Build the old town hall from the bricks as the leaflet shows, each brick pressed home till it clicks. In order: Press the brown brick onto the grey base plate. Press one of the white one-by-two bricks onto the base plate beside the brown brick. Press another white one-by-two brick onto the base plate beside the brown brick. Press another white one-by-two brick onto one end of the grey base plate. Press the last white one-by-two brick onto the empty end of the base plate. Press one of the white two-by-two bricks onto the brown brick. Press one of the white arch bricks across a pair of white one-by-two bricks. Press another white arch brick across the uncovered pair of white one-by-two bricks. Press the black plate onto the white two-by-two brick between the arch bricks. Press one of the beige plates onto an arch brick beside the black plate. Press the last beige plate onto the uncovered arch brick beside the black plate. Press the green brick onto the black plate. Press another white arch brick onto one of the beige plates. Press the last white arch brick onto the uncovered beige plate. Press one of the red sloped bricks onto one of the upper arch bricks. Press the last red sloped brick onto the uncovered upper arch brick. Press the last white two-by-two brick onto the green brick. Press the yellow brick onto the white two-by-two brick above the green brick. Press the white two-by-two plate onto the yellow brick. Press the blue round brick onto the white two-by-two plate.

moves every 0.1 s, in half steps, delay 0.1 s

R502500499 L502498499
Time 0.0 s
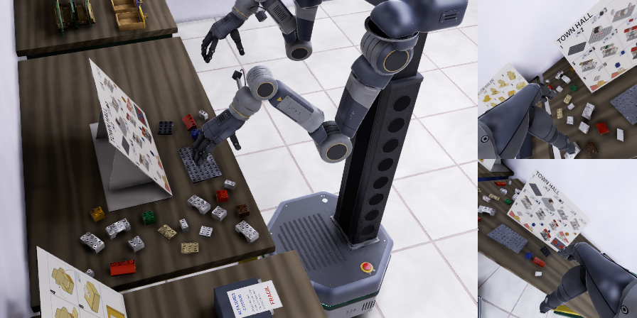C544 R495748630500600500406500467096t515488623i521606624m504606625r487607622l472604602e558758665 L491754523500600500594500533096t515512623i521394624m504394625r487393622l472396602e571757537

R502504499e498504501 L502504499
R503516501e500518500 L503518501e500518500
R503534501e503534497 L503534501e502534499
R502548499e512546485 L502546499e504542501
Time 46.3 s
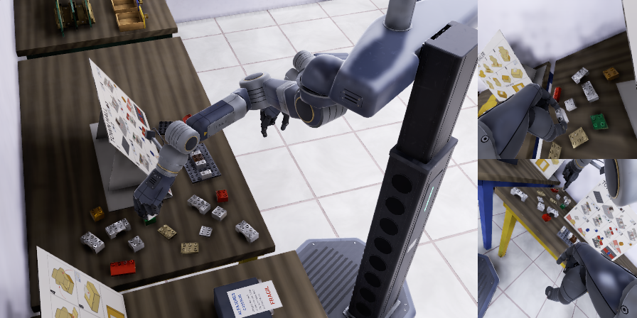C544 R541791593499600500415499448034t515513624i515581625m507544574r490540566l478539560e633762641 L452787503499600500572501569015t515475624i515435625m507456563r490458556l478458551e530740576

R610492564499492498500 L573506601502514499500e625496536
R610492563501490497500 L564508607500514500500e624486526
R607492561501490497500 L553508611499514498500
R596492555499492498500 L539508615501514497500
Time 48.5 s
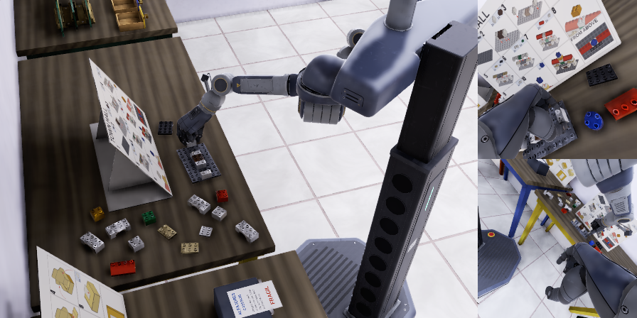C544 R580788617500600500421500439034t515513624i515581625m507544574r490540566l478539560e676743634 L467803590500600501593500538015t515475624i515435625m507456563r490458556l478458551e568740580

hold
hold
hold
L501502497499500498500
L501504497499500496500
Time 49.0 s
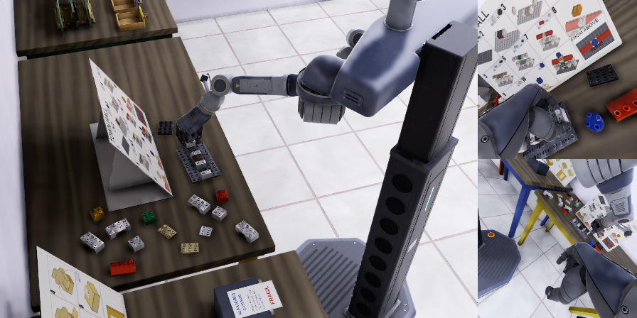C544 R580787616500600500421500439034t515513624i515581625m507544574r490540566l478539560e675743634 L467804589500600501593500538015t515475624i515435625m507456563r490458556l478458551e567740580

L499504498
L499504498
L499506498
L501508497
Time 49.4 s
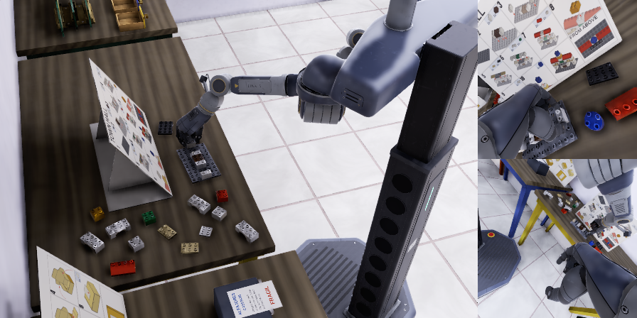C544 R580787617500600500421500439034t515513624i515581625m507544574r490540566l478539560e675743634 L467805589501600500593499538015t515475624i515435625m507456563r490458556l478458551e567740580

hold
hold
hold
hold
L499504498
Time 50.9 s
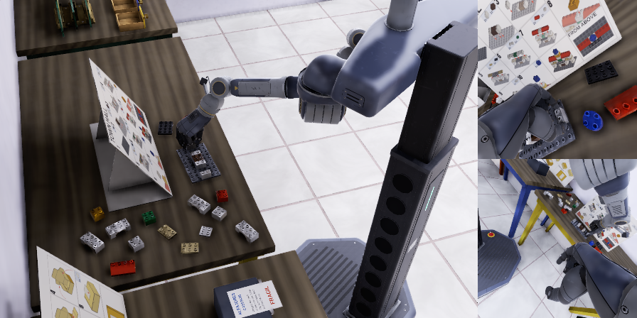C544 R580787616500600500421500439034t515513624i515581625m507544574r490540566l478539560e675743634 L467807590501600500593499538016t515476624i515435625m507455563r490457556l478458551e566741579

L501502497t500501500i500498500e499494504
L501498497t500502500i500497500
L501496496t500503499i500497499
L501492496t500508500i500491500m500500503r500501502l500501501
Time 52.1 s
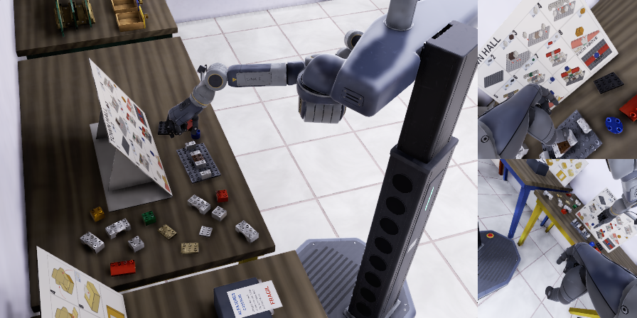C544 R576788612500600500421500438034t515513624i515581625m507544574r490540566l478539560e671746636 L460786581501600500599499515034t515487624i515420625m506457574r490459563l478460557e563729585

R435508426500494500500 L462438448501540502500r500500502
R424510413500494500500 L463440450501540502500r500500502
R420510408501492502500 L463440450500540500500l500501501
R417510406501492502500 L462440448500540500500
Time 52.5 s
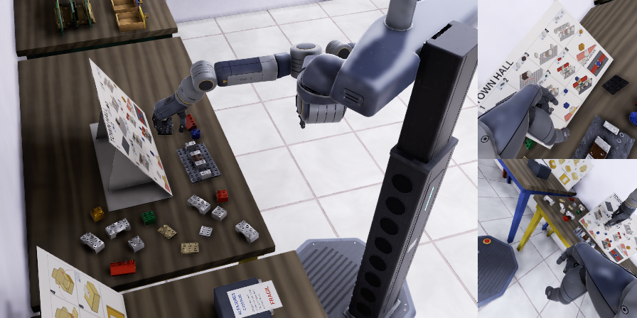C544 R561790595500600500425500434034t515513624i515581625m507544574r490540566l478539560e648757642 L452773570501600500599499485034t515487624i515420625m506457574r490459566l479460559e550723587

R417510405501492502500 L462438448500538500500e413468495
R417512405501492502500 L463438450500538500500e409458490
R419512406501492502500 L465440449500540500500
R419510406501492502500 L465440449500540500500
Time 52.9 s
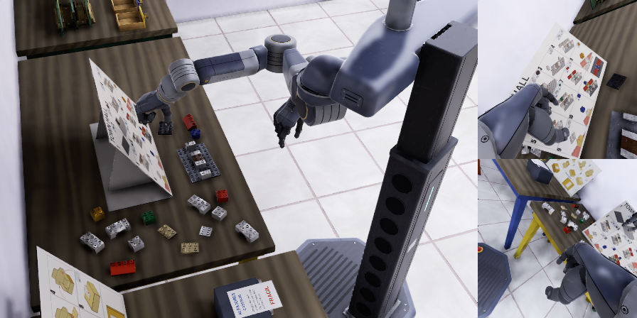C544 R542793574501600500429501429034t515513624i515581625m507544574r490540566l478539560e619765636 L444759559501600500590499457034t515487624i515420625m506457574r490459566l478461559e530715584

R417510406501492502500 L465438451500538500500
R416510407499492503500e380476467 L465440451501538502500
R416510407499492503500e385466463 L463440450501538502500
R416508407499494503500e391464452 L463438452500538500500
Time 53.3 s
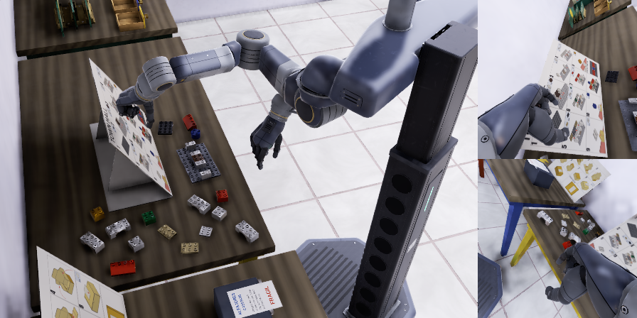C544 R524796553501600501434501425034t515513624i515581625m507544574r490540566l478539560e592761628 L435746548500600500574500433034t515487624i515420625m506457574r490459566l478461559e510707575

R416508407499494503500e400462440 L466440453500538500500
R416508407499492503500e408458429 L469442454500536500500
R416506409499492504500e418456421 L473450461500530500500
R420506414498492505500e428454413 L480460469503524501500
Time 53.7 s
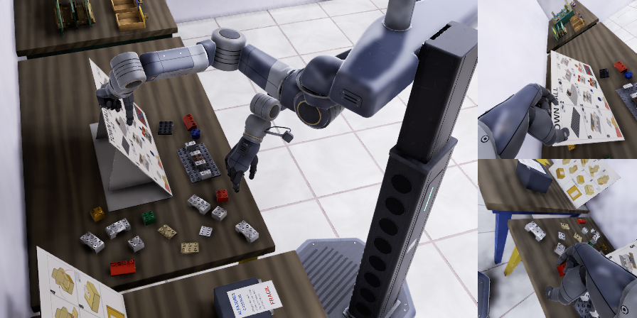C544 R506799533501600501438502421034t515513624i515581625m507544574r490540566l478539560e571752612 L427734538500600499554499416034t515487624i515420625m506457574r490459566l478461559e496698560

R431504425497494503500 L489472481503516501500
R442502440499496503500 L496480489500510500500
R459500462499496503500
R473496478 L503496501
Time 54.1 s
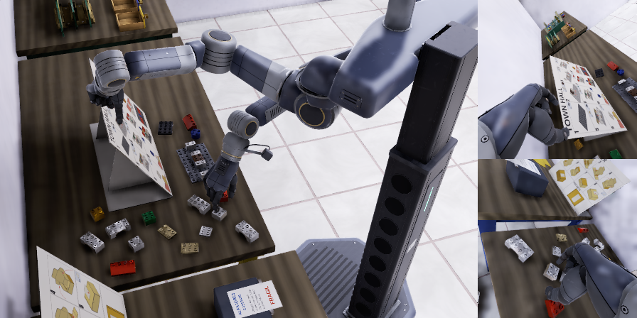C544 R494801519501600501442501419034t515513624i515581625m507544574r490540566l478539560e562744595 L425730535500600500546500411034t515487624i515420625m506457574r490459566l478461559e492696555

R488496491
hold
R501496502499500503500
hold
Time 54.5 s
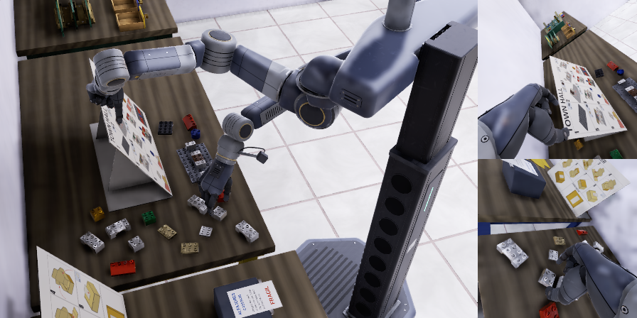C544 R492800517500600500442500419034t515513624i515581625m507544574r490540566l478539560e562743593 L425730535500600500546500411034t515487624i515420625m506457574r490459566l478461559e492696555

hold
hold
R505498502 L504498501
L507498502
hold
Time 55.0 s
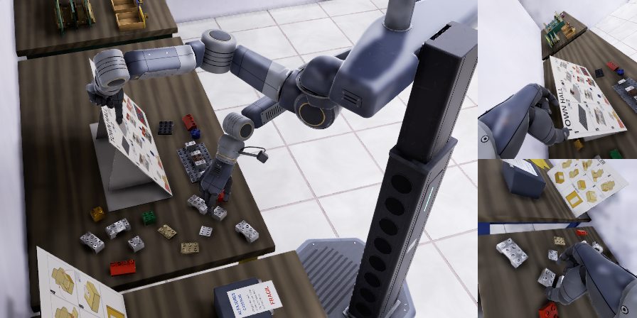C544 R492800518500600500442500419034t515513624i515581625m507544574r490540566l478539560e562744594 L425730535500600500546500411034t515487624i515420625m506457574r490459566l478461559e493696555

hold
L503498501
R503498501
R503502501t500505500i500495500
R504514501
R504524501i500495500
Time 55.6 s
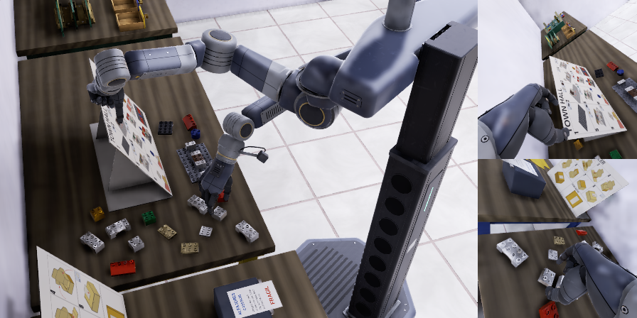C544 R492801518500600500442500419031t515515624i515579625m507544574r490540566l478539560e562744594 L425730536500600500546500411034t515487624i515420625m506457574r490459566l478461559e493696555

R504530501t500504500i500495500
R503526501i500495500
R503518501t500503500
R503508501t500503500i500496500
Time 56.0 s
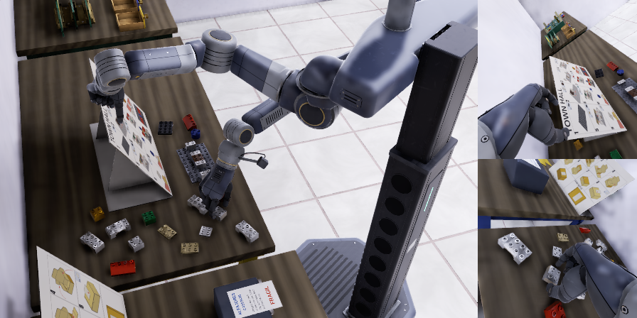C544 R493807518500600500442500419024t515520624i515573625m507544574r490540566l478539560e563746592 L425730536500600500546500411034t515487624i515420625m506457574r490459566l478461559e493696555

Rt500503500i500496500
Rt500503500i500496500
Rt500503500i500496500
Rt500504500i500496500
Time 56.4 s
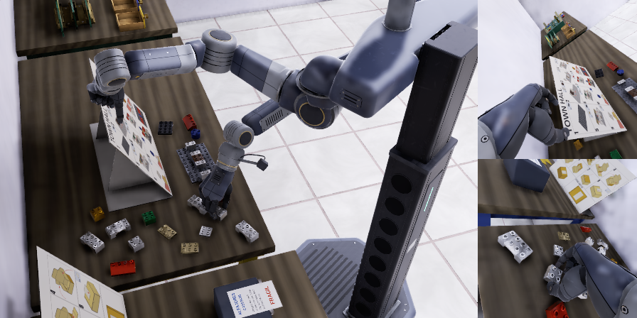C544 R493808518500600500442500419018t515523624i515568625m507544574r490540566l478539560e563746592 L425730536500600500546500411034t515487624i515420625m506457574r490459566l478461559e493696555

Ri500496500
Rt500504499i501495499
Rt501511498i502488497m500500497r500500497l501501498
Rt501518495i503482494
R504492499m500500497r500500497l501501497 L507498495
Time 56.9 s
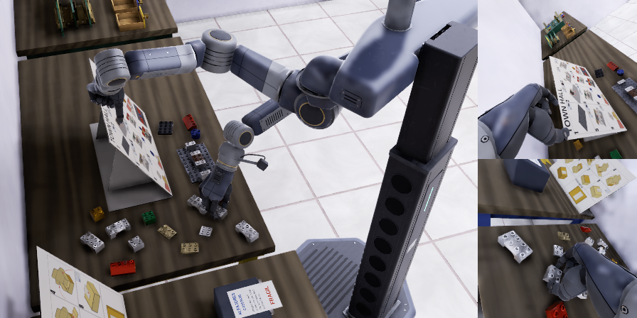C544 R493808518500600500442500419016t515524624i515566625m507544572r490540564l479539558e563746592 L425730536500600500546500411034t515487624i515420625m506457574r490459566l478461559e493696555

R504480499t501519495i502482494m500500497r500500497l501500497 L515496488
R498468513500504500500m500500497r500500497 L526494472501496502500e499492498
R491458539500510500500m500500497r500500497l500500498 L540490452501494502500e501480497
R480458569500518500500i503483495m500500497r500500497l500500498 L540486428503492501500e494458479
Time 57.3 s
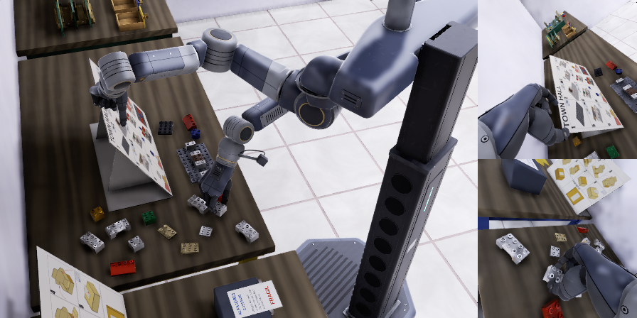C544 R491802522500600500439500421015t515525624i515566625m507544568r490540561l479540555e563745596 L430729529499600501548501412034t515487624i515420625m506457574r490459566l478461559e493694555

R473468595500528500500 L525482404502490499500e485444452
R465478610500532500500m500500497r500501497l500501498e510496562 L498496399500488500500e474456435
R463484615500534500500e510494558 L464528417501490502500e466494429
R462486618500534500500m500500497l500501498 L450564444501494502500e466532440
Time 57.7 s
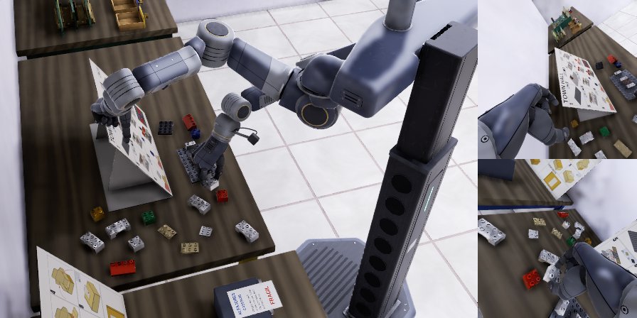C544 R484796544500600499422499437015t515525624i515566625m507544565r490541558l479540553e565745610 L429730510499600502555502417034t515487624i515420625m506457574r490459566l478461559e488686543

R462490620502534499500 L463596467500496500500e474554463
R466492612500532500500t502518495m500501498r500501499l500501499 L479616484e483562483
R473500595500526500500 L488622491e487566488
R480508569500520500500 L493622492
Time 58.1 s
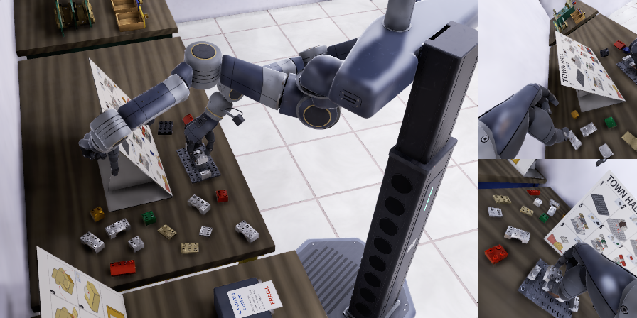C544 R476795568500600499410500457015t515525624i515566625m507545563r490542557l478541551e568744618 L423754505499600502556502418034t515487624i515420625m506457574r490459566l478461559e484698537

R489516536r499501499 L497622492501498502500
R498518511502504499500 L499622496
R503510501 L499620496
L499612498
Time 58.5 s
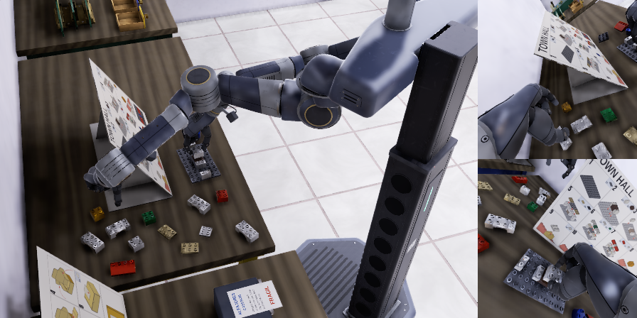C544 R474799573501600500408500462015t515525624i515566625m507545563r490542556l478542551e568744618 L422782503499600503557503418034t515487624i515420625m506457574r490459566l478461559e483714533

L503596501e503550480
L504574501e501532480
L504546501e501524485
L503524501
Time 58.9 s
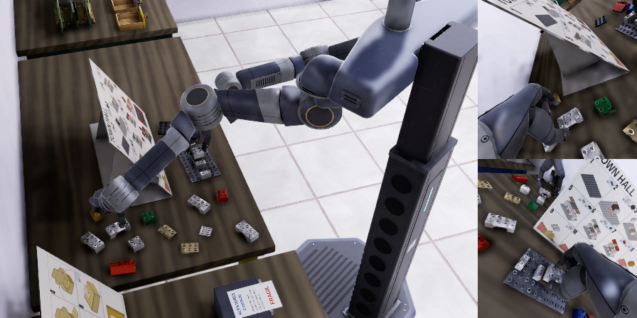C544 R474799573500600500408500462015t515525624i515566625m507545563r489542556l478542551e568745618 L422799503499600503557503418034t515487624i515420625m506457574r490459566l478461559e484723529

L503508501
hold
hold
hold
hold
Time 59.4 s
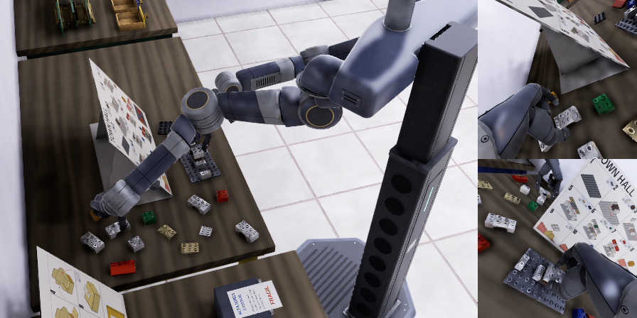C544 R474799573500600500408500461015t515525624i515566625m507545563r489542556l478542551e568745618 L422800503499600502557503418034t515487624i515420625m506457574r490459566l478461559e484724529

R504502499499502503500
R504504499499504504500
R504504501
R503504501
R503506501
